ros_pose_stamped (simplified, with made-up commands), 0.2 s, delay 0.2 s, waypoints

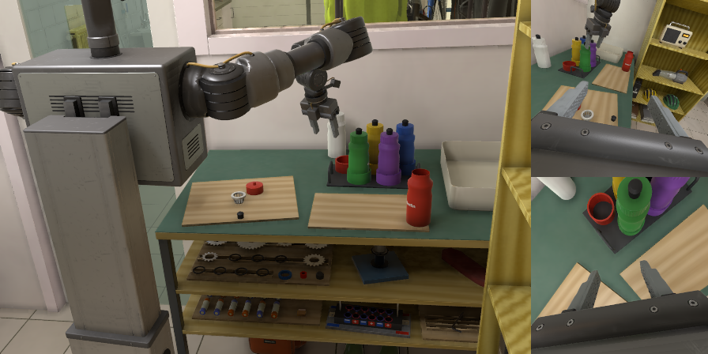R 624 -391 218, 30 -14 -94, -42 -91 0, 64. L 399 13 279, 18 -97 -18, -98 -18 0, 96. Base. Camera -1033 -645 830, 88 25 -41, 24 -97 -7
right_pose: {position: {x: 0.6242, y: -0.3907, z: 0.2176}, orientation: {x: 0.963, y: -0.209, z: 0.165, w: 0.038}}
right_gripper: {position: 0.0637}
left_pose: {position: {x: 0.3987, y: 0.0133, z: 0.2789}, orientation: {x: 0.590, y: -0.490, z: 0.493, w: 0.410}}
left_gripper: {position: 0.0955}
base: {forward: 0.0000, left: 0.0000, turn_left: 0.000}

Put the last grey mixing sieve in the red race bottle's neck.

right_pose: {position: {x: 0.5769, y: -0.2802, z: 0.1737}, orientation: {x: 0.988, y: -0.119, z: 0.101, w: 0.010}}
left_pose: {position: {x: 0.3986, y: 0.0135, z: 0.2789}, orientation: {x: 0.591, y: -0.488, z: 0.495, w: 0.411}}
base: {forward: 0.0000, left: 0.0000, turn_left: -0.001}
